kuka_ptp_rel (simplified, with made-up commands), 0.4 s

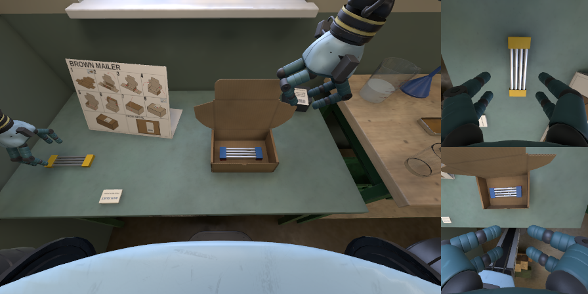R joints 134 54 -107 113 -56 91 -30, 395 -174 342, 0 14 -99, -5 -99 -14, 33, tips 19 -25 109, 19 25 109, -19 25 109, -19 -25 110. L joints 97 81 -111 64 -83 78 -17, 415 621 103, 0 0 -100, 100 1 0, 76, tips 18 46 131, 19 -46 131, -19 -46 131, -19 46 131. Torso joints 699. Base. Head 0 57. Camera 123 1 586, 54 0 -84, 0 -100 0

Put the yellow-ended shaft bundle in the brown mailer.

R: PTP_REL {A1 0.50, A2 -0.37, A3 0.31, A4 -0.83, A5 0.64, A6 0.73, A7 -0.17}
R: GRIP(33.3)
L: PTP_REL {A1 -2.71, A2 -0.32, A3 -0.62, A4 6.31, A5 -0.59, A6 -3.96, A7 6.53}
SET_torso({t1 -6.3})
